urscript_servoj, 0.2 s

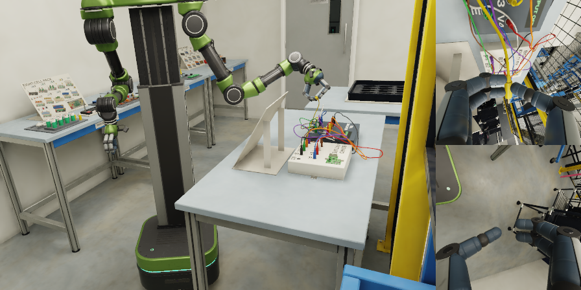R joints 1 -43 135 0 -99 -1, 257 -220 908, 55 1 -84, 84 0 55, 20, tips 0 -19 129, 12 18 130, -12 18 131. L joints 91 20 100 50 -74 166, 239 761 1093, 60 0 -80, 43 84 33, 5, tips 0 11 128, 12 -11 130, -12 -11 131. Torso joints 715. Base. Camera 1785 285 1505, -93 0 -36, 3 100 -7
servoj([0.0101, -0.7548, 2.3637, 0.0013, -1.7277, -0.0165]) # right
rq_move(214) # right
set_thumb([0.000, -0.019, 0.129]) # right
set_index([0.012, 0.018, 0.130]) # right
set_middle([-0.012, 0.018, 0.131]) # right
servoj([1.5809, 0.3403, 1.7390, 0.8801, -1.2956, 2.8896]) # left
rq_move(245) # left
set_thumb([0.000, 0.011, 0.128]) # left
set_index([0.012, -0.011, 0.130]) # left
set_middle([-0.012, -0.011, 0.131]) # left
set_torso([0.715])
set_base([0.000, 0.000, 0.0000])

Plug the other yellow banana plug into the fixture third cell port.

servoj([0.0120, -0.7534, 2.3628, 0.0013, -1.7285, -0.0185]) # right
set_thumb([0.000, -0.019, 0.130]) # right
set_index([0.012, 0.019, 0.131]) # right
servoj([1.5799, 0.3397, 1.7407, 0.8790, -1.2956, 2.8899]) # left
rq_move(255) # left
set_thumb([0.000, 0.007, 0.125]) # left
set_index([0.012, -0.007, 0.128]) # left
set_middle([-0.012, -0.007, 0.129]) # left
set_base([0.001, 0.000, -0.0001])
